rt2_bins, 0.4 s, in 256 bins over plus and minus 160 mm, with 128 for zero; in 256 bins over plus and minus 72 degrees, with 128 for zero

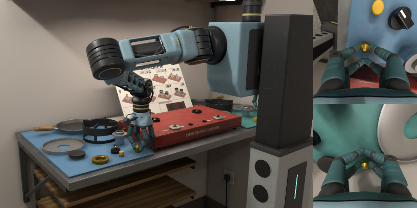R 376 -559 28, 1 0 -100, 93 -37 0, 0, tips 19 -6 128, 19 4 127, -19 15 131, -19 -15 131. L 298 275 28, 0 0 -100, 96 27 0, 14, tips 18 15 130, 19 -15 131, -19 -5 127, -19 5 127. Base. Camera -664 938 464, 77 -59 -23, -60 -80 1

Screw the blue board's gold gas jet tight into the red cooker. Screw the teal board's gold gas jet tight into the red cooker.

0 131 141 152 128 128 128 241 128 119 132 128 141 135 128 141 135 128 115 135 129 127 144 128 128 128 255 128 128 128 128 129 128 128 128 128 128 128 128 128 128 128
